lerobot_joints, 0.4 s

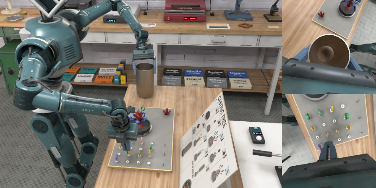R joints 103 73 -122 96 101 -64 -67, 444 -399 89, 7 17 -98, 99 -8 6, 5. L joints 114 52 -131 111 -61 35 -38, 455 147 148, 14 -54 -83, -96 -26 0, 99. Torso joints 482. Base. Camera 631 -1253 866, -12 85 -52, 99 13 -2
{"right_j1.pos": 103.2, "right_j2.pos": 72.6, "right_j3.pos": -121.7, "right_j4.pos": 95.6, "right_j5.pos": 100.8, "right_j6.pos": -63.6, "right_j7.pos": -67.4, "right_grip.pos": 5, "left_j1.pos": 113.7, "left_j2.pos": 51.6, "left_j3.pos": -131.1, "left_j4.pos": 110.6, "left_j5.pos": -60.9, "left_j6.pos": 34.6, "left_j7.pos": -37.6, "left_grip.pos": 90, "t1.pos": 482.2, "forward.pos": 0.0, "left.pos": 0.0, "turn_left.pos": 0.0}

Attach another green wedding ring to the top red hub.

{"right_j1.pos": 107.8, "right_j2.pos": 72.1, "right_j3.pos": -121.1, "right_j4.pos": 116.2, "right_j5.pos": 80.3, "right_j6.pos": -61.9, "right_j7.pos": -25.9, "right_grip.pos": 0, "left_j1.pos": 114.2, "left_j2.pos": 51.9, "left_j3.pos": -131.0, "left_j4.pos": 110.9, "left_j5.pos": -60.7, "left_j6.pos": 35.0, "left_j7.pos": -37.5, "left_grip.pos": 78, "t1.pos": 481.1, "forward.pos": -0.1, "left.pos": -0.2, "turn_left.pos": 0.0}
